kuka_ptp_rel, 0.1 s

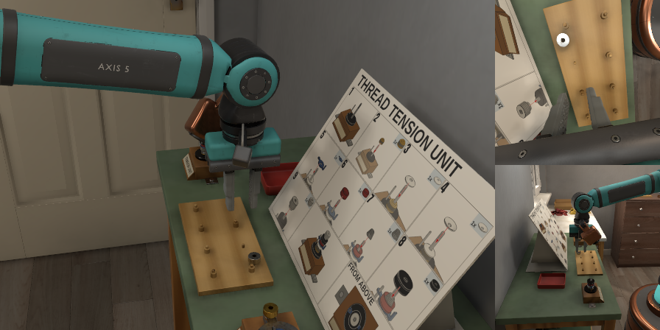R joints -27 1 102 1 77 -81, 598 275 78, -1 1 -100, -95 -30 0, 27. Camera 664 -533 616, -6 86 -50, 100 8 2

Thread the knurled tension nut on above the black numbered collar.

PTP_REL {A1 1.56, A2 0.14, A3 0.55, A4 0.00, A5 -0.68, A6 -1.56}
